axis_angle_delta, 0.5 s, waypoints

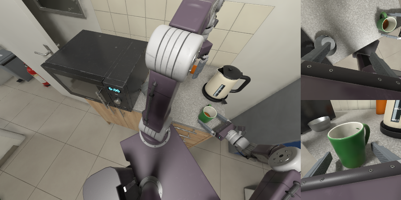R 422 147 36, -7 95 -31, 100 8 0, 110. L 316 349 331, 0 0 -100, 0 -100 0, 110. Camera -27 62 711, 24 46 -85, 89 -46 0

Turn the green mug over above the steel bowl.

right position: -0.1 1.5 -0.5; rotation: 0.11 -0.36 -0.93 0.3
left position: 0.0 0.0 0.0; rotation: 0.05 -1.00 0.07 0.1
